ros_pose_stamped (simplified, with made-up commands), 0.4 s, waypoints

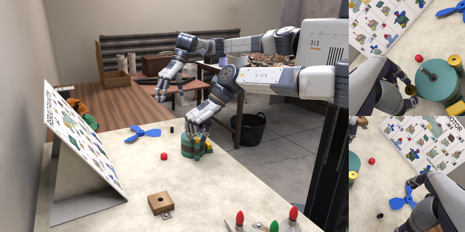R 581 -289 161, 1 0 -100, 94 34 1, 96, tips 15 -11 124, 23 104 125, 7 104 126, -10 40 66, -21 38 59. L 590 -57 83, 0 0 -100, -98 22 0, 14, tips 16 -26 124, 16 -66 126, 6 -44 67, -9 -40 59, -22 -40 53. Base. Camera 942 578 462, -37 -85 -38, -92 40 -2
right_pose: {position: {x: 0.5809, y: -0.2888, z: 0.1611}, orientation: {x: 0.572, y: 0.820, z: 0.003, w: 0.001}}
right_gripper: {position: 0.0960}
right_thumb: {thumb_x: 0.0149, thumb_y: -0.0105, thumb_z: 0.1236}
right_index: {index_x: 0.0233, index_y: 0.1044, index_z: 0.1248}
right_middle: {middle_x: 0.0068, middle_y: 0.1045, middle_z: 0.1257}
right_ring: {ring_x: -0.0100, ring_y: 0.0402, ring_z: 0.0658}
right_little: {little_x: -0.0214, little_y: 0.0385, little_z: 0.0592}
left_pose: {position: {x: 0.5899, y: -0.0572, z: 0.0829}, orientation: {x: -0.624, y: 0.781, z: 0.001, w: 0.000}}
left_gripper: {position: 0.0145}
left_thumb: {thumb_x: 0.0158, thumb_y: -0.0255, thumb_z: 0.1242}
left_index: {index_x: 0.0160, index_y: -0.0659, index_z: 0.1262}
left_middle: {middle_x: 0.0064, middle_y: -0.0441, middle_z: 0.0669}
left_ring: {ring_x: -0.0093, ring_y: -0.0398, ring_z: 0.0590}
left_little: {little_x: -0.0216, little_y: -0.0398, little_z: 0.0534}
base: {forward: 0.0000, left: 0.0000, turn_left: 0.000}

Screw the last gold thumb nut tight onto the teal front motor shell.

right_pose: {position: {x: 0.5810, y: -0.2895, z: 0.1609}, orientation: {x: 0.572, y: 0.820, z: 0.004, w: 0.001}}
right_thumb: {thumb_x: 0.0150, thumb_y: -0.0101, thumb_z: 0.1235}
right_index: {index_x: 0.0233, index_y: 0.1044, index_z: 0.1249}
right_middle: {middle_x: 0.0068, middle_y: 0.1047, middle_z: 0.1257}
right_ring: {ring_x: -0.0101, ring_y: 0.0403, ring_z: 0.0656}
right_little: {little_x: -0.0211, little_y: 0.0385, little_z: 0.0592}
left_pose: {position: {x: 0.5912, y: -0.0584, z: 0.0829}, orientation: {x: -0.858, y: 0.514, z: 0.001, w: 0.002}}
left_gripper: {position: 0.0124}
left_thumb: {thumb_x: 0.0150, thumb_y: -0.0285, thumb_z: 0.1242}
left_index: {index_x: 0.0152, index_y: -0.0650, index_z: 0.1254}
left_middle: {middle_x: 0.0065, middle_y: -0.0434, middle_z: 0.0735}
left_ring: {ring_x: -0.0098, ring_y: -0.0392, ring_z: 0.0642}
left_little: {little_x: -0.0207, little_y: -0.0391, little_z: 0.0593}
base: {forward: 0.0001, left: 0.0000, turn_left: 0.000}
